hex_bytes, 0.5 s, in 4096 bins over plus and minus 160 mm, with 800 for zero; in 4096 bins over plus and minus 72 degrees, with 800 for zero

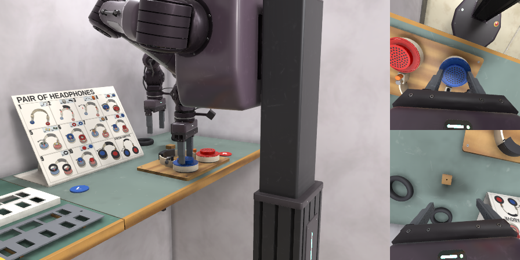R -164 286 1490, 0 100 0, -33 0 -95, 104. L -34 323 1164, 0 100 0, -35 0 -94, 59. Base. Camera 375, 0 20 98, 100 1 0

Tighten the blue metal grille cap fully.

8008008008008008000EE7FC8007F98097FF8009A0800800800
